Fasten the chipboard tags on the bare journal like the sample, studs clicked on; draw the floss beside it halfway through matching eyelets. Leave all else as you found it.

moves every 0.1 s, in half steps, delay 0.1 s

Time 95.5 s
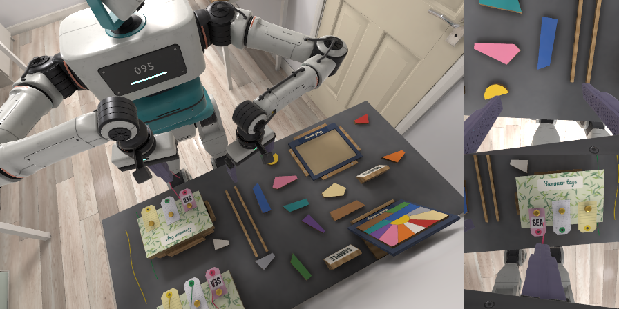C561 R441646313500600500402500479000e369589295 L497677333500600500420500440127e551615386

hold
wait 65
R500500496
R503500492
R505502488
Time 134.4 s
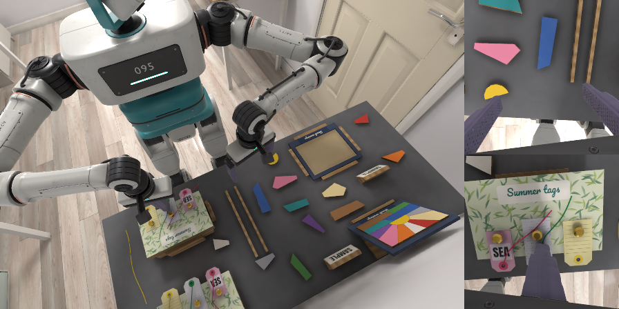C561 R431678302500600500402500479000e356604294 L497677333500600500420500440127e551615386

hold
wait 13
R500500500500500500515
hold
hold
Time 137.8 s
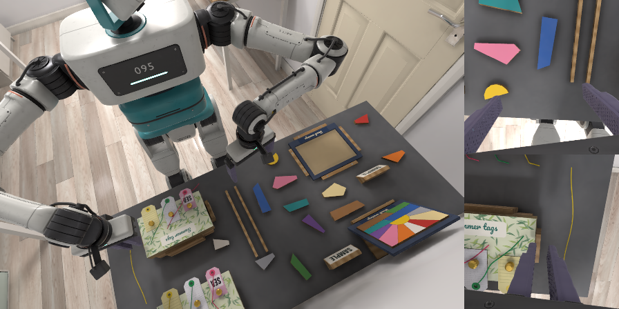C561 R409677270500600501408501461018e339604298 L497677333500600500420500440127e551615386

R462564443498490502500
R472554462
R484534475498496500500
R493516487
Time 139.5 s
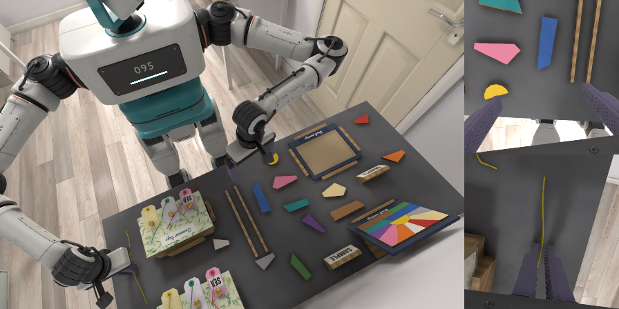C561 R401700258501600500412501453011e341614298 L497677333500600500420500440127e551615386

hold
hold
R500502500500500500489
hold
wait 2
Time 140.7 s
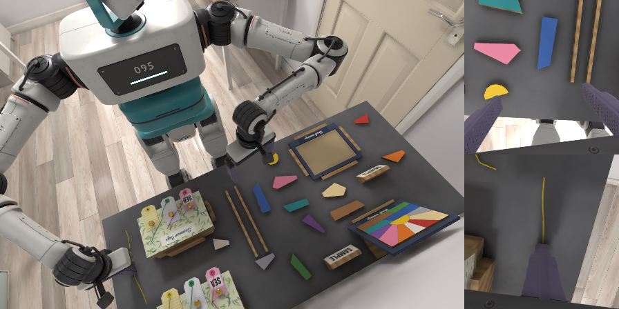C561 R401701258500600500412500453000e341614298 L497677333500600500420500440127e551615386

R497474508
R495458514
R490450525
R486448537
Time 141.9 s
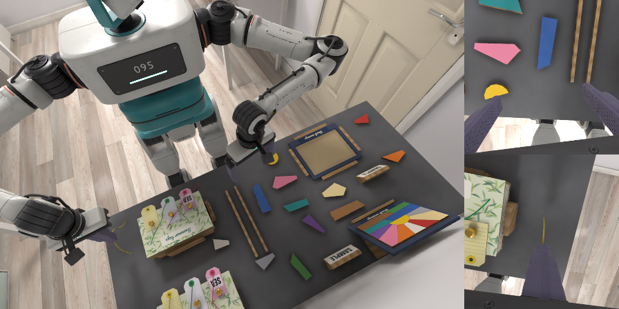C561 R393676279501600500412500453000e323604307 L497677333500600500420500440127e551615386

R498484506
R500488502
R500490500
R500490500
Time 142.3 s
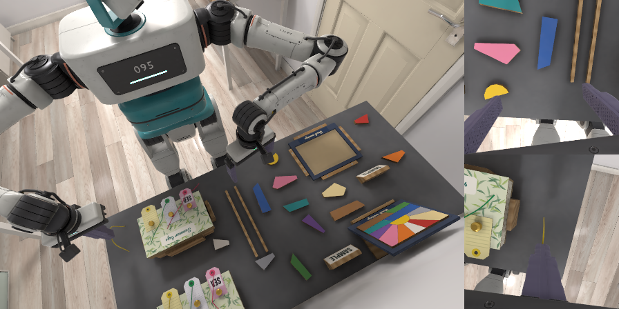C561 R393673280501600500412500453000e322603307 L497677333500600500420500440127e551615386

R500492500
R500492500
hold
hold
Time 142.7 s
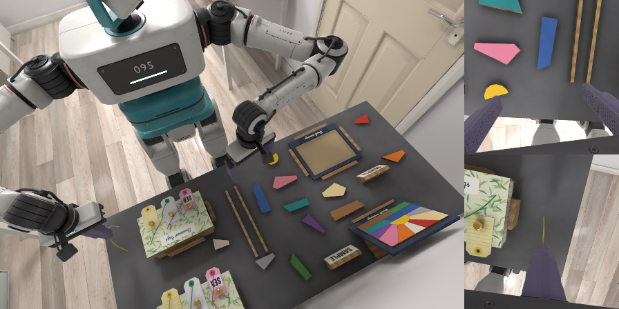C561 R393671280500600500412500453000e322602307 L497677333500600500420500440127e551615386

hold
hold
hold
hold
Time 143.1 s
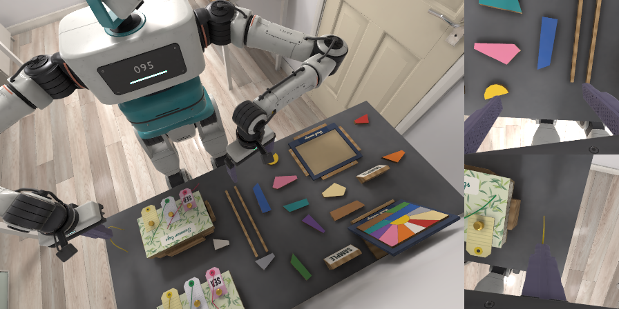C561 R393671280500600500412500453000e322602307 L497677333500600500420500440127e551615386

hold
hold
hold
hold
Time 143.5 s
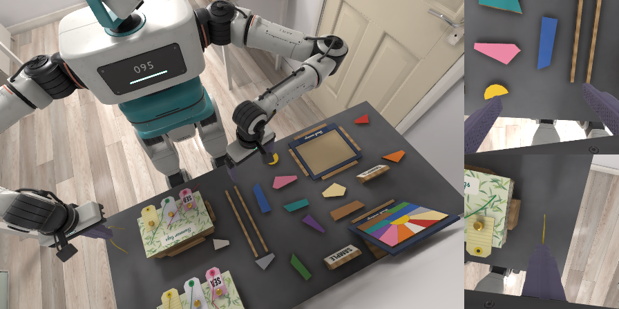C561 R393671280500600500412500453000e322602307 L497677333500600500420500440127e551615386

hold
hold
hold
hold
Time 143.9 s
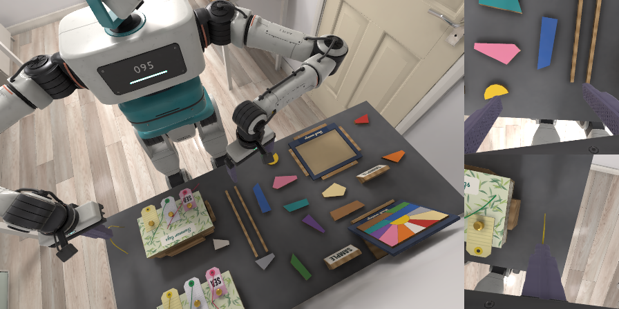C561 R393671280500600500412500453000e322602307 L497677333500600500420500440127e551615386

hold
hold
R500498500
R500494500
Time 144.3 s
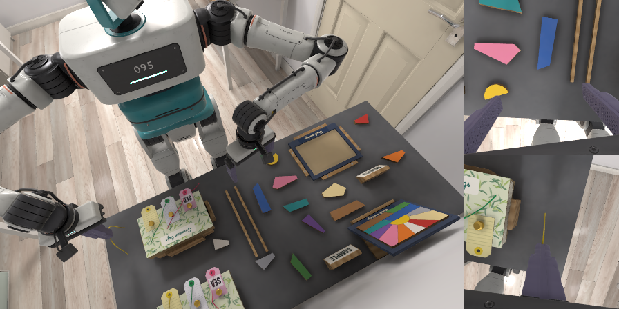C561 R393671280500600500412500453000e322602307 L497677333500600500420500440127e551615386

R502488500
R504482502
R508470507
R513458511500496502500
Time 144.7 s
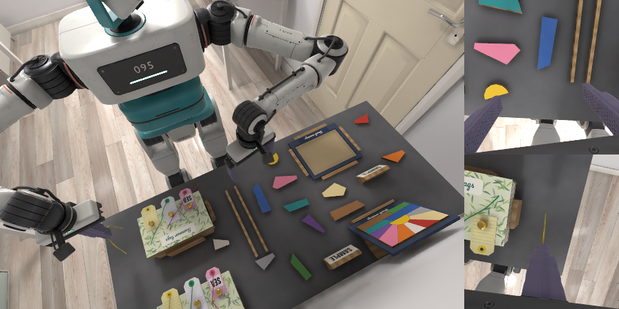C561 R394667281501600500412500453000e323601307 L497677333500600500420500440127e551615386

R523446518500494502500
R532440526500494500500
R542438535502492500500e527470486
R549444541502490500500e537466482
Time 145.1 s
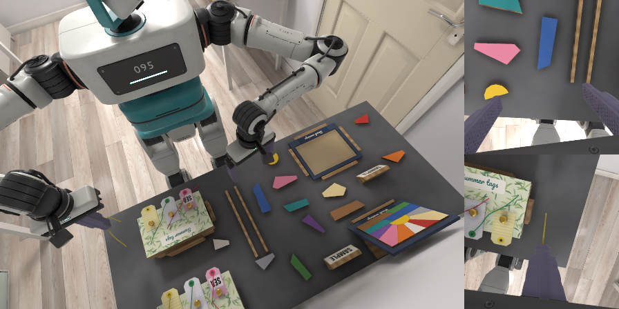C561 R400654287500600500414500449000e328596304 L497677333500600500420500440127e551615386

R555454546500488500500
R555466546500488500500
R549480543502490500500
R544488535502492500500
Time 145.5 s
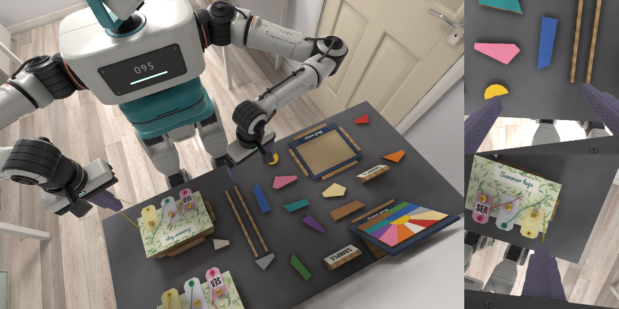C561 R412646297500600500419500441000e338590300 L497677333500600500420500440127e551615386

R532494526500494500500
R521498517500496500500
R511500509
R506502504500498498500
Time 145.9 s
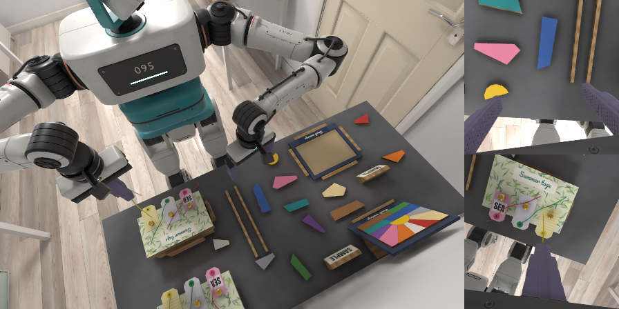C561 R417645301499600500421499439000e343589298 L497677333500600500420500440127e551615386

hold
hold
hold
hold
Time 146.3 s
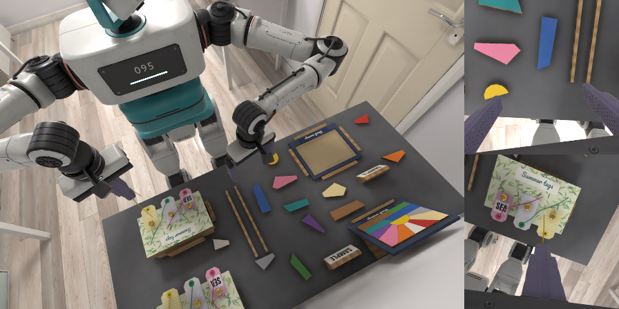C561 R417645301500600500421500438000e343589298 L497677333500600500420500440127e551615386

hold
hold
hold
hold
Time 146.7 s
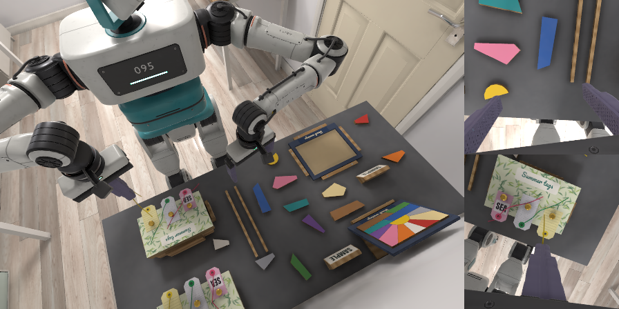C561 R417645301500600500421500438000e343589298 L497677333500600500420500440127e551615386

hold
hold
hold
hold
hold
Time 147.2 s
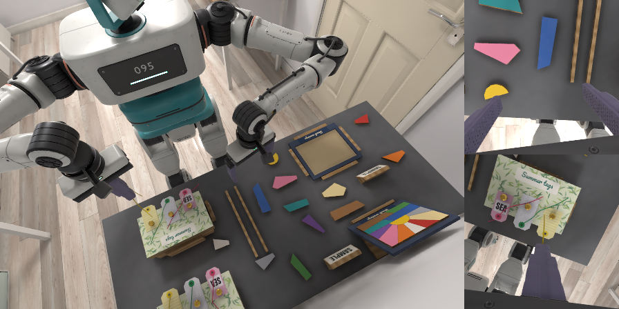C561 R417645301500600500421500438000e343589298 L497677333500600500420500440127e551615386

hold
hold
hold
hold
hold
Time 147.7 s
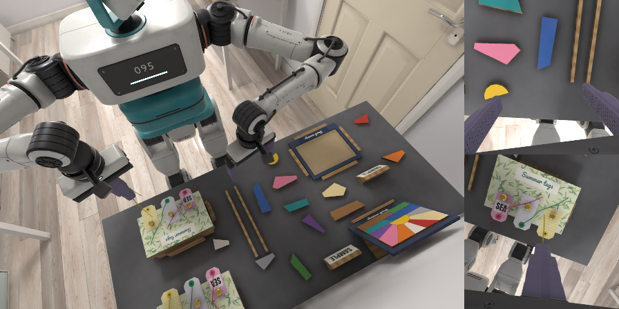C561 R417645301500600500421500438000e343589298 L497677333500600500420500440127e551615386

hold
R500500496
R503500492
R505502488
R507504484
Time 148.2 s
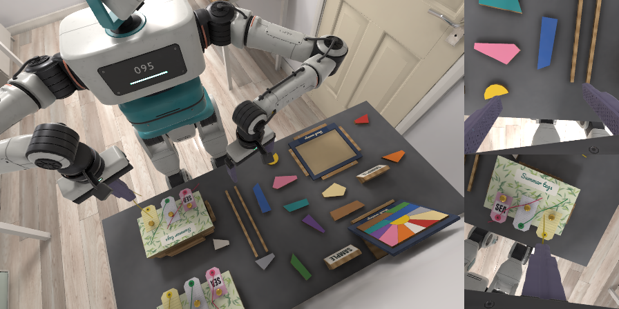C561 R418646300500600500421500438000e343590298 L497677333500600500420500440127e551615386

R510504477
R510506473
R510510477
R509512481
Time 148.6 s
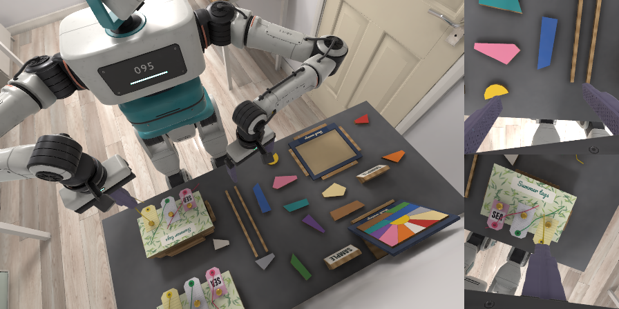C561 R420647295500600500421500438000e345590298 L497677333500600500420500440127e551615386

R505516484500500500500e506500498
R503520490
R502522496
R502524500
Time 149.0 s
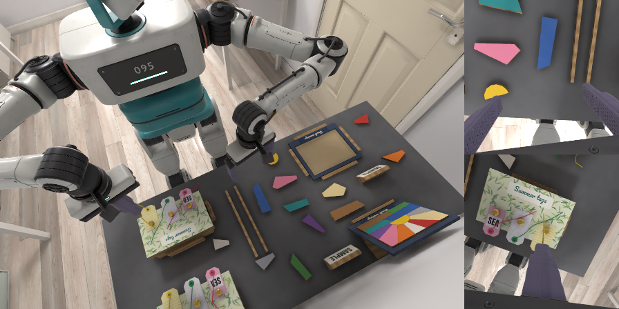C561 R421651292500600500421500438000e346591297 L497677333500600500420500440127e551615386

R500526500
R500526498
R502526496
R504526494
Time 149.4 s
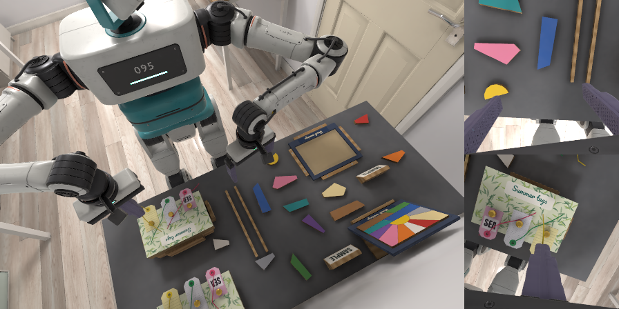C561 R421657292500600500421500438000e346594296 L497677333500600500420500440127e551615386

R507528492
R507528490
R504528494
R500530500
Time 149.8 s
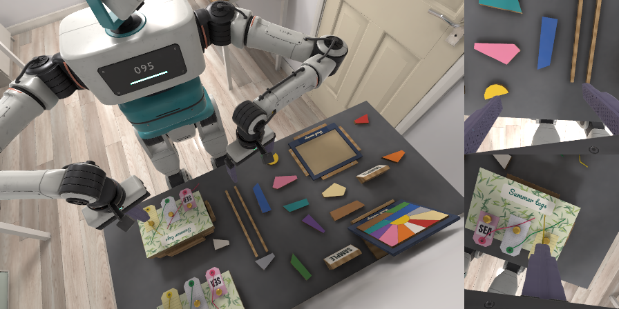C561 R422663290500600500421500438000e347597296 L497677333500600500420500440127e551615386

R493532508
R489534515
R487534519
R487532517
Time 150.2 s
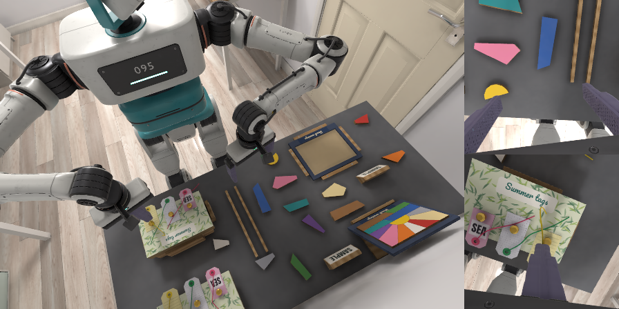C561 R421670292500600500421500438000e346600296 L497677333500600500420500440127e551615386

R487532517
R487528517
R489522513
R491516509
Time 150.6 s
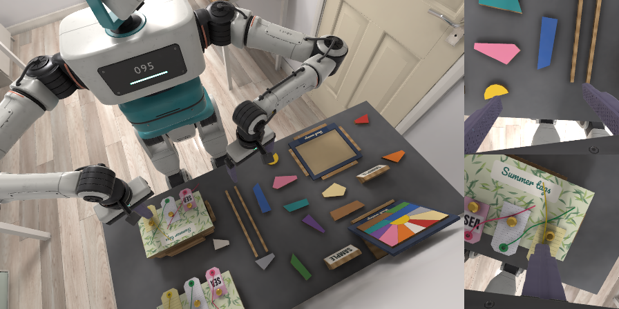C561 R418677296500600500421500438000e343604297 L497677333500600500420500440127e551615386

R496512506
R498508504
hold
hold
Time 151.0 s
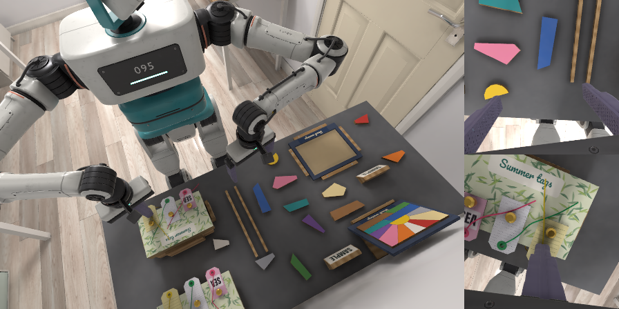C561 R417679297500600500421500438000e342605297 L497677333500600500420500440127e551615386

hold
hold
hold
hold
